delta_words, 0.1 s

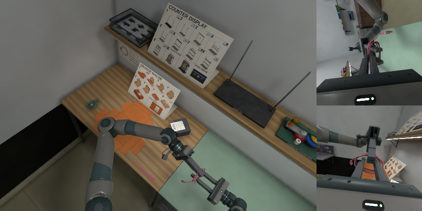R 316 1079 334, -77 0 64, 64 0 77, 34. L 335 1054 321, 71 38 -60, -29 93 24, 6. Base. Camera 2308, 9 82 57, 99 -11 0

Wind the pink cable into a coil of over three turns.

R right 1 up 4 tipaway 0 open 1 L left 1 up 2 tipaway 0 close 6 B500500500
